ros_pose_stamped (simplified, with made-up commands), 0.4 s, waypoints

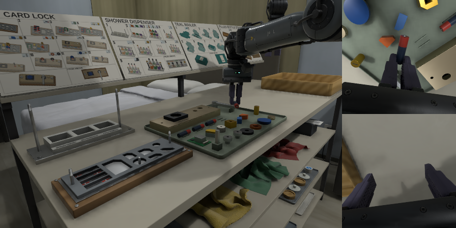R 428 -346 222, 0 0 -100, 0 100 0, 94. L 385 55 69, 1 -1 -100, 76 65 0, 13. Base. Camera -42 778 271, 70 -65 -29, -69 -73 -3
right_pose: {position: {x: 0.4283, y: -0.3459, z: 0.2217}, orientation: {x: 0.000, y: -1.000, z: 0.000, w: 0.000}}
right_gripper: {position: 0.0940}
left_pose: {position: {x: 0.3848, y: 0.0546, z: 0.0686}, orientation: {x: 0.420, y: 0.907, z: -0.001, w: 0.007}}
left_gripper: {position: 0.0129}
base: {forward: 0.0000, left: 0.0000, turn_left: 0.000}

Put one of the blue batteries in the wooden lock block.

right_pose: {position: {x: 0.4282, y: -0.3455, z: 0.2215}, orientation: {x: 0.000, y: -1.000, z: 0.000, w: 0.000}}
left_pose: {position: {x: 0.3787, y: 0.1320, z: 0.0949}, orientation: {x: 0.461, y: 0.888, z: -0.001, w: 0.004}}
left_gripper: {position: 0.0068}
base: {forward: -0.0001, left: 0.0000, turn_left: 0.000}
